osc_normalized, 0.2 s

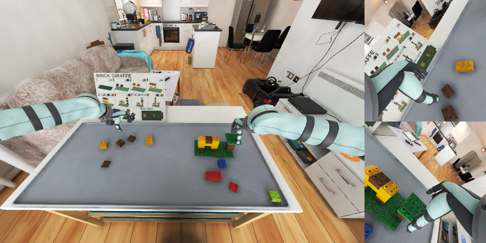R 556 -241 130, 0 0 -100, 100 -7 0, 59, tips 13 -9 104, 13 88 104, 5 36 61. L 623 282 124, 0 0 -100, -93 37 0, 55, tips 12 -5 104, 18 -73 106, 3 -74 105. Base. Head 0 31. Camera 189 0 553, 73 0 -68, 0 -100 0

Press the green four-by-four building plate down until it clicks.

[-0.001, -0.002, 0.013, 0.006, 0.001, 0.000, -0.48, -0.001, -0.006, -0.001, 0.000, 0.000, 0.000, 0.000, -0.001, 0.007, 0.000, 0.000, 0.000, 0.000, 0.000, 0.000, -0.37, 0.000, 0.000, 0.000, 0.000, 0.000, 0.000, 0.000, 0.000, 0.000, 0.000, 0.000, 0.000, 0.000, 0.000]
